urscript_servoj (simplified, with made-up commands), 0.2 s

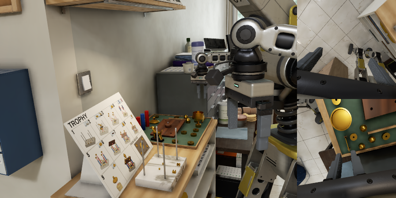R joints 97 140 -97 125 84 -92 -69, 113 -519 158, 0 0 -100, 82 -58 0, 22. L joints 136 77 -116 117 -73 102 -140, 342 344 305, 0 0 -100, 0 -100 0, 110. Torso joints 437. Base. Camera 629 843 535, -15 -96 -25, -98 17 -6
right: servoj([1.6952, 2.4361, -1.6893, 2.1882, 1.4740, -1.5972, -1.1990])
right: rq_move(204)
left: servoj([2.3773, 1.3454, -2.0279, 2.0470, -1.2657, 1.7882, -2.4455])
left: rq_move(0)
set_torso([0.437])
set_base([0.000, 0.000, 0.0000])

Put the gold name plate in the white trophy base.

right: servoj([1.7172, 2.4462, -1.8344, 2.1376, 1.3867, -1.4919, -1.2680])
set_base([0.000, 0.000, -0.0002])
